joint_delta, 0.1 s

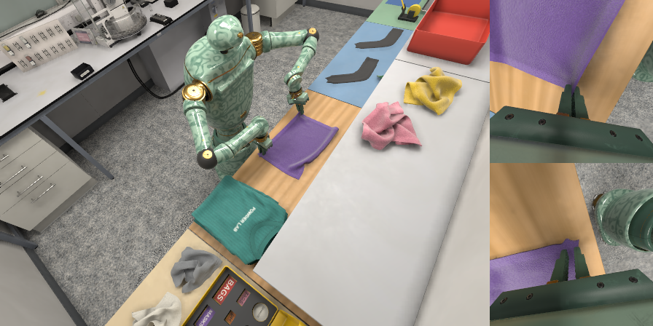R joints 81 44 -88 124 -143 107 145, 397 -156 15, 0 0 -100, -99 15 0, 12. L joints 99 49 -107 131 84 -91 26, 437 183 36, 31 0 -95, -95 0 -31, 3. Torso joints 248. Base. Camera 882 -753 1054, -41 39 -82, 80 59 -12

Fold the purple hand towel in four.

R496500497499496495498495 L501500500500500500500497 B500500500
